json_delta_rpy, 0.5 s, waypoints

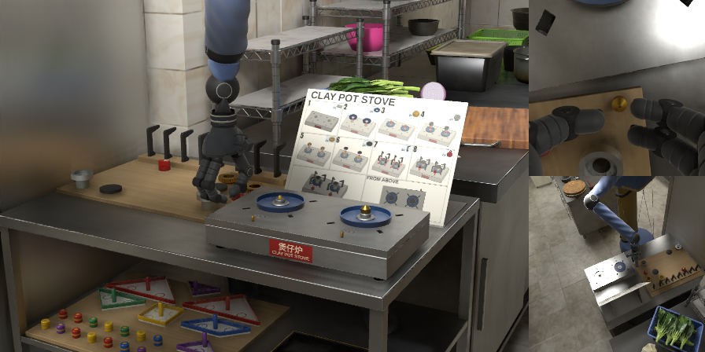R 493 -742 839, -1 0 -100, -74 67 1, 24, tips 0 -24 158, 15 22 160, -15 22 160. Base. Camera -1323 -910 1450, 96 4 -29, 4 -100 -2

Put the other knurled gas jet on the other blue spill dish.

{"arm": {"position": {"x": -1.3, "y": -0.3, "z": -46.5}, "rotation": {"roll": 0.2, "pitch": -0.3, "yaw": -0.1}, "thumb": {"thumb_x": 0.0, "thumb_y": -0.1, "thumb_z": -0.1}, "index": {"index_x": 0.0, "index_y": 0.4, "index_z": 0.0}, "middle": {"middle_x": 0.0, "middle_y": 0.1, "middle_z": -0.1}}}
